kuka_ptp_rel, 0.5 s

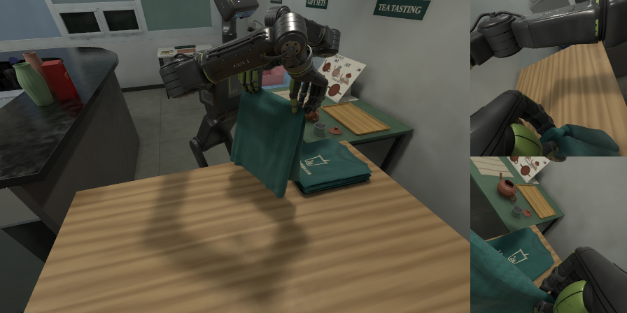R joints 112 35 -87 68 131 -87 -49, 517 -133 1213, 0 0 -100, 0 100 0, 4, tips 17 28 124, 21 49 125, 3 46 125, -12 47 121, -28 49 110. L joints 108 7 -69 99 107 -73 9, 305 -138 1214, 1 1 -100, 0 100 1, 4, tips 13 -36 124, 21 -56 124, 6 -54 126, -13 -50 122, -27 -51 109. Torso joints 442. Base. Camera 836 -628 1488, -61 48 -63, 63 77 -3

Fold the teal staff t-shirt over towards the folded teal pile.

R: PTP_REL {A1 -0.11, A2 0.62, A3 0.09, A4 0.15, A5 0.11, A6 -0.16, A7 -0.37}
R: GRIP(0.0)
L: PTP_REL {A1 0.20, A2 -0.82, A3 -0.23, A4 -0.70, A5 -0.15, A6 0.01, A7 0.07}
L: GRIP(0.0)
SET_base({forward 20.0, left 65.7, turn_left 7.91})
